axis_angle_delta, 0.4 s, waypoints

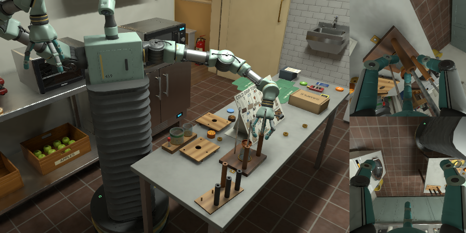R 365 -266 606, 0 0 -100, 0 100 0, 142, tips 0 -82 147, 71 41 147, -71 41 147. L 443 663 144, 38 -31 -87, 88 40 25, 45, tips 0 32 147, 26 -15 146, -25 -15 146. Base. Camera 1528 -108 1001, -83 24 -51, 28 96 -1

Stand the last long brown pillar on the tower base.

right position: 0.0 0.0 0.0
left position: -0.1 0.1 0.4; gripper: 5.3; thumb: 0.0 0.3 0.0; index: 0.4 -0.2 0.1; middle: -0.4 -0.2 0.0
